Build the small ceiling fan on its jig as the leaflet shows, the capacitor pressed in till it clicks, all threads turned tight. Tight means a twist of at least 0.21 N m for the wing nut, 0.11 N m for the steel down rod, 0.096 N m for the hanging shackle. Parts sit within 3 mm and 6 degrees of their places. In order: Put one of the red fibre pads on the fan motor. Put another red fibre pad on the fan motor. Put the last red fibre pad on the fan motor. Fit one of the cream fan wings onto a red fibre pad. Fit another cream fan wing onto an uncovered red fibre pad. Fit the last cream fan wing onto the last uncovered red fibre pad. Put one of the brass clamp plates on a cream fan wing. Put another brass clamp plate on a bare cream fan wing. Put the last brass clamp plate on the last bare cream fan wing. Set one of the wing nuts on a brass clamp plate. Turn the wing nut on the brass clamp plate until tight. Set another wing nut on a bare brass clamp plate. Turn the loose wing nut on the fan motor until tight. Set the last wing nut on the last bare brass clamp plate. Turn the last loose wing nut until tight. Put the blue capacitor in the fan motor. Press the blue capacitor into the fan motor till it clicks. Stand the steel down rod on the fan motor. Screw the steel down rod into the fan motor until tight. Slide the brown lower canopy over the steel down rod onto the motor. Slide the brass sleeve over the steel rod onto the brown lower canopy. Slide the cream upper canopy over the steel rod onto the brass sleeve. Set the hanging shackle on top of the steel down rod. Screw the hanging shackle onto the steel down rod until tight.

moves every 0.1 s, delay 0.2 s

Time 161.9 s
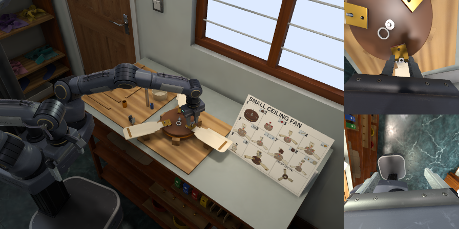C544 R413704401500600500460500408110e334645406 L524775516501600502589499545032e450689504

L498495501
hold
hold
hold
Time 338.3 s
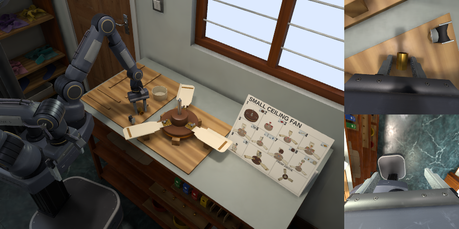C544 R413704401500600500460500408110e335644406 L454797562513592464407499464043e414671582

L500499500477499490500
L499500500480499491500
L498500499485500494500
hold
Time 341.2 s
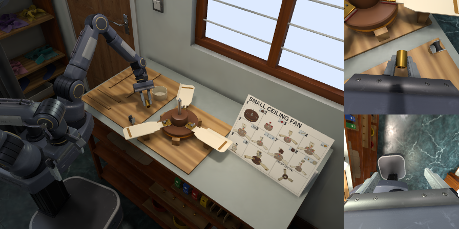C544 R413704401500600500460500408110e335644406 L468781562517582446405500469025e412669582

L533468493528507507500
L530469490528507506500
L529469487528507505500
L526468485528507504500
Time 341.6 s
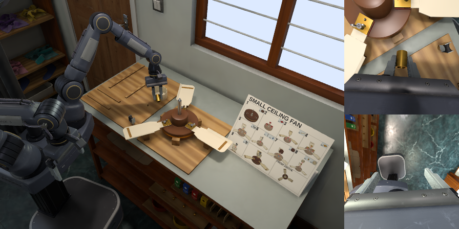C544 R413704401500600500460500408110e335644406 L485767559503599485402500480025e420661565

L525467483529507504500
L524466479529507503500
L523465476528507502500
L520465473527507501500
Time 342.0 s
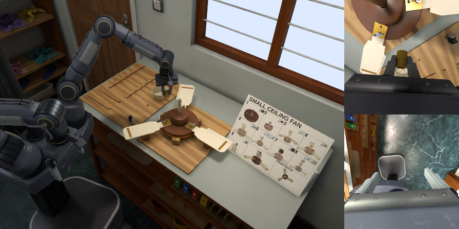C544 R413704401500600500460500408110e335644406 L494755554498598520401500489025e428660551

L517466471525506501500
L515467468522506501500
L514470467519505500500
L511482470513503500500
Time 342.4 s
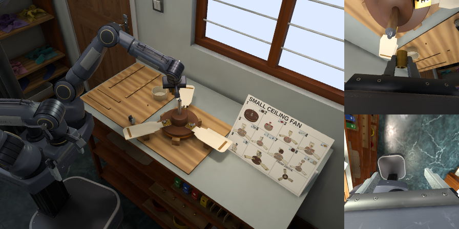C544 R413704401500600500460500408110e334644406 L504739540500582558400500499025e436663534

L508495476508502500500
L504505487504501500500
L501509496
L499507500
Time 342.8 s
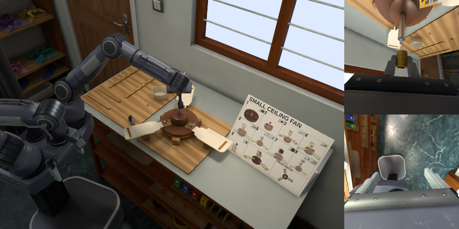C544 R413704401500600500460500408110e334644406 L507735530502573568400500503025e440667523

hold
hold
hold
L499501500
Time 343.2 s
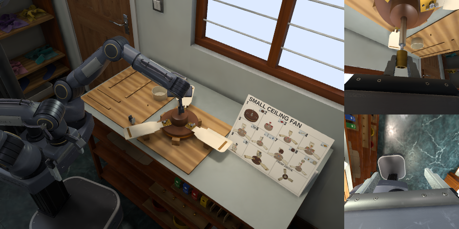C544 R413704401500600500460500408110e334644406 L508737530502573569400500503025e440668523

L499503501
L500505501
L500505502499500500500e504504504
L499505501
L499505501
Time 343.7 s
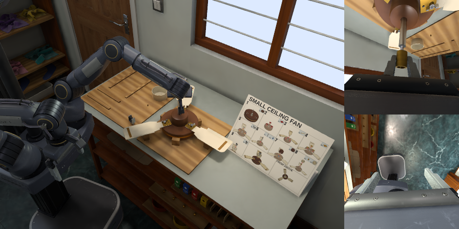C544 R413704401500600500460500408110e334644406 L508739530502573568400500503025e441669524

L499505500
L499505500
L499505500
L499505501
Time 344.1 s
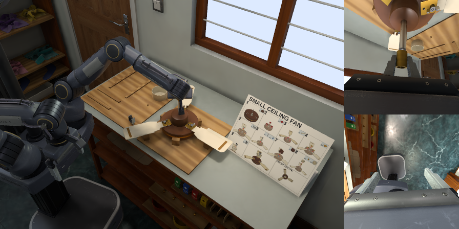C544 R413704401500600500460500408110e334644406 L508742530502573568400500503025e442670524

L499505501
L499505501
L499503500
hold
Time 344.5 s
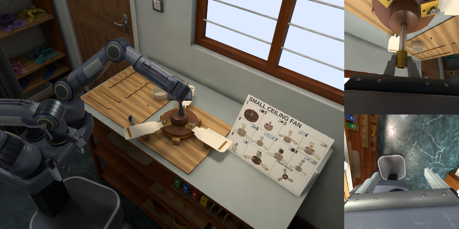C544 R413704401500600500460500408110e334644406 L508744530502573568400500503025e443670524

hold
L499504500
L499511500
L498519501
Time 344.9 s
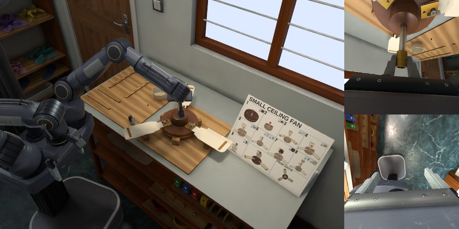C544 R413704401500600500460500408110e334644406 L508746530502574568400500503025e443671524

L498525501
L499529500
L499529500
L499524500
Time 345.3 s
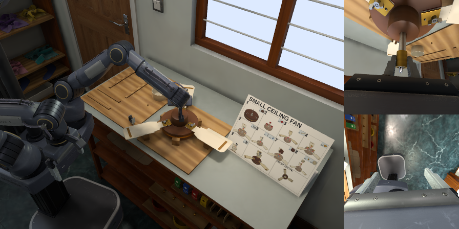C544 R413704401500600500460500408110e334644406 L508756531502573568400500503025e446675523

L498520500
L498514500500500500500
L499509500500500501518
hold
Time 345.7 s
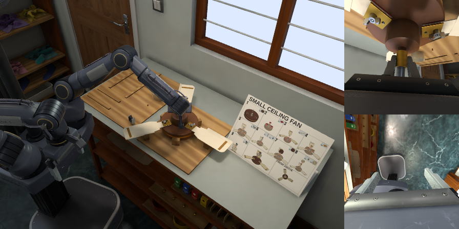C544 R413704401500600500460500408110e334644406 L508765530502573568400500503025e448679522

L499501500500500500500
hold
hold
hold
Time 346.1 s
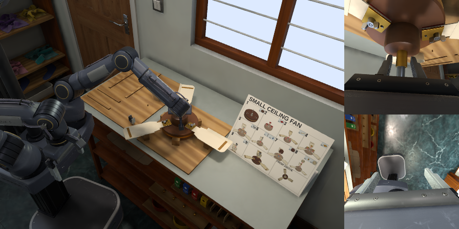C544 R413704401500600500460500408110e334644406 L508766530501573568400500503043e449680521

L499493498
L499485495500500500540
L499473491500500500540
L498464492500500500540
L497455498500500500540
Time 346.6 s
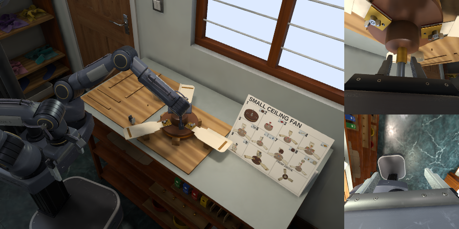C544 R413704401500600500460500408110e334644406 L508758528501573568400499503047e447677521

L494453509500500500540
L488467529499499500540
L481490547498499500527
L478506557497498500500
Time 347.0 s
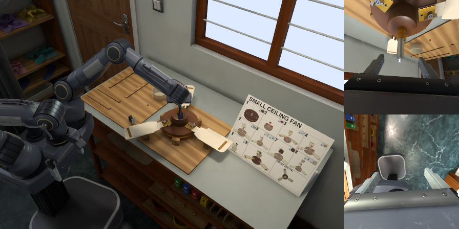C544 R413704401500600500460500408110e334644406 L505743532501574568400500503098e441668525

L478513557497498500500e484488535
L479515555497498500500
L479516555496498500500
L478516554496497500500
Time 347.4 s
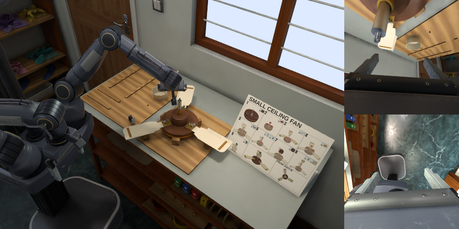C544 R413704401500600500460500408110e334645406 L497748556500576565400500500110e433662539

L478517554496497500500
L478517555496498499500
L478519554496498499500
L480524550496498500500
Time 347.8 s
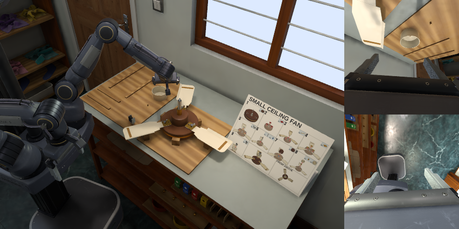C544 R413704401500600500460500408110e335644406 L488755579498580560400500496110e428660549

L483529544497498500500
L487534532497498500500
L490536521
L494534511
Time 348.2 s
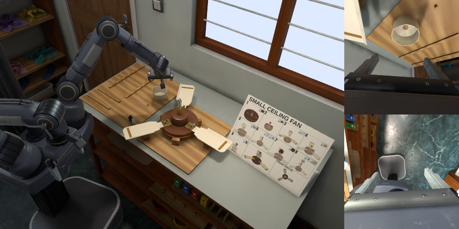C544 R413704401500600500460500408110e335644406 L481767597496583556400500493110e429663556

L497529504499500499500
L499521501
L499513500
L499505499
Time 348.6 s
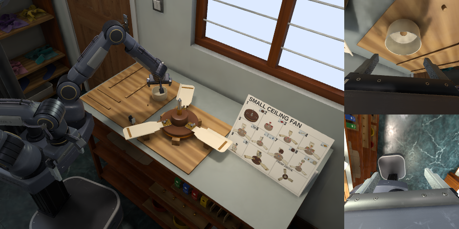C544 R413704401500600500460500408110e335644406 L480780600496584554400500493110e434670558

hold
hold
hold
L499505498
L499512496
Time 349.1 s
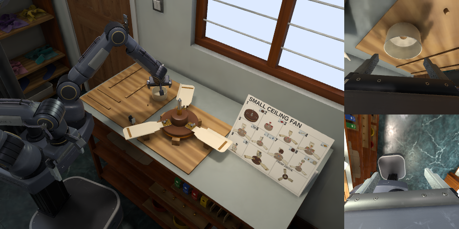C544 R413704401500600500460500408110e335644406 L480782600496584554400500493110e435670558

L499519496501500500500
L499522497
L498519498
L499512499500500500460
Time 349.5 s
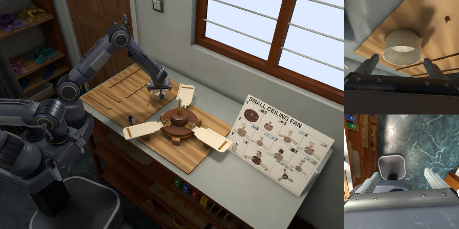C544 R413704401500600500460500408110e335645406 L480789599496583555400500493110e440675557

L499505499500500500460
L499502500500500500460
hold
hold
